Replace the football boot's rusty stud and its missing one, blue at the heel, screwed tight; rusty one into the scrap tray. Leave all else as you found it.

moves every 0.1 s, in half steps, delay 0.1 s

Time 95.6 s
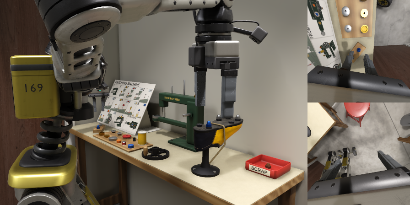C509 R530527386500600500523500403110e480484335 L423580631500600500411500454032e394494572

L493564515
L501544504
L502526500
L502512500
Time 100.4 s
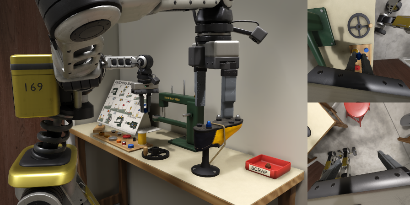C509 R530527386500600500523500403110e480484335 L495561550499600500407500464017e434512586

L575482414500504500500
L577480415500506498500e629534471
L575480412498506498500e623510462
L575480412498506500500e614482458
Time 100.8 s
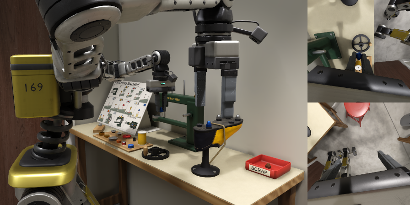C509 R530527386500600500523500403110e480484335 L512557530500600500405500467017e463520580

L575482414500506500500e610468447
L575482414500504500500e598462443
L575482414498504498500e589466435
L572480418498506498500e580464429
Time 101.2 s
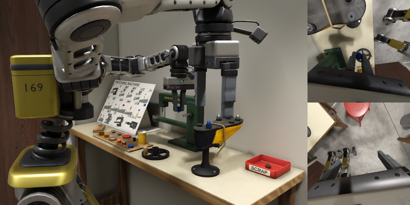C509 R530527386500600500523500403110e480484335 L529553511500600500404500471017e485512567

L567482423e568470429
L554486437498504498500e549478442
L539494456500504500500e533492455
L520506479500504500500
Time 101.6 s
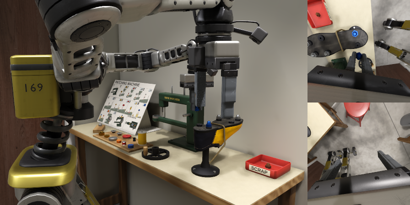C509 R530528385500600500523500403110e480484335 L540550498500600500404500474017e496507555

L505516495
L500514500
hold
hold
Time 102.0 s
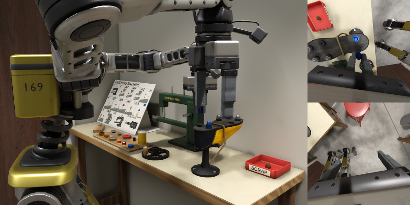C509 R530527386500600500523500403110e480484335 L542552497500600500403500475017e498508552

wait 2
L500508500
L500518502
L500528502
L500532500
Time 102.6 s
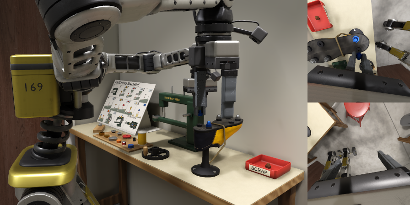C509 R530527386500600500523500403110e480484335 L542554497500600500403500475017e498509553

L500526500
L500518500
L500516502
L500514500
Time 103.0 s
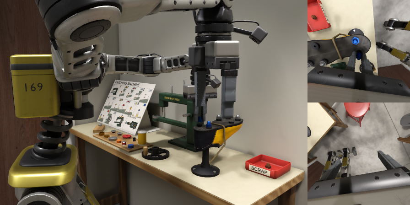C509 R530527386500600500523500403110e480484335 L542560497500600500403500475017e497513553

L500508500
hold
hold
L500502500500544500500
L500502500500590500500
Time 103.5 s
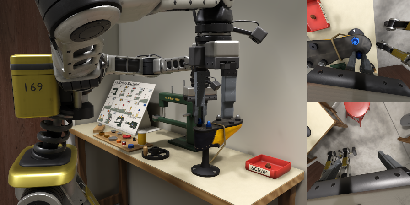C509 R530527386500600500523500403110e480484335 L542561497500600500402500479017e497513553

L500502500500606500500
L500502500500608500500
L500502500500608500500
L500502500500608500500
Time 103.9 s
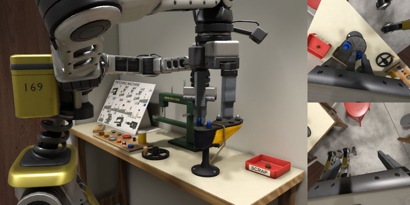C509 R530527386500600500523500403110e480484335 L542561497500600500412500547017e497512553

L500502500500608500500
L500502500500606500500
L498502500500606500500
L498502500500608500500
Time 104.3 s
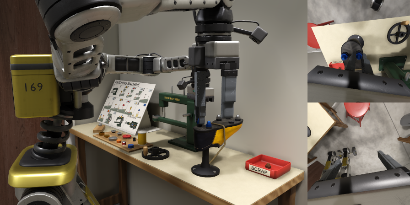C509 R530527386500600500523500403110e480484335 L542561497500600500484500599017e497511553

L498502500500608500500
L498502500500606500500
L498502500500606500500
L498502500500606500500
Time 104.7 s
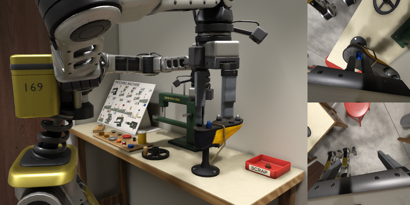C509 R530527386500600500523500403110e480484335 L542561496500600500561500579017e497511553

L498502502500608500500
L498502502502608500500
L498502502502606500500
L500502502500606500500
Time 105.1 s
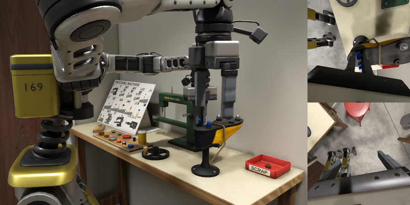C509 R530527386500600500523500403110e480484335 L542561496500600500600500510017e497510553

L500502502500606500500
L500502502500606500500
L500502502500608500500
L500502502502608500500
